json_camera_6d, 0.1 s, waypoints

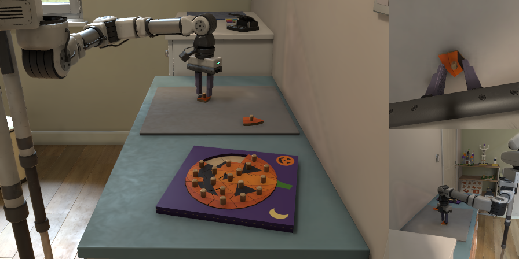R 33 -129 1385, 0 92 38, -79 -23 57, 32. Base. Camera 1229, -1 -92 -38
{"arm": {"position": [0.033, -0.129, 1.385], "rotation": [-0.618, 0.306, -0.725, -0.786, -0.234, 0.571], "gripper": 0.032}, "base": [0.000, 0.000, 0.000]}

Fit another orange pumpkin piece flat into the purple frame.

{"arm": {"position": [0.033, -0.123, 1.388], "rotation": [-0.617, 0.312, -0.723, -0.787, -0.227, 0.574], "gripper": 0.000}, "base": [0.000, 0.000, 0.000]}
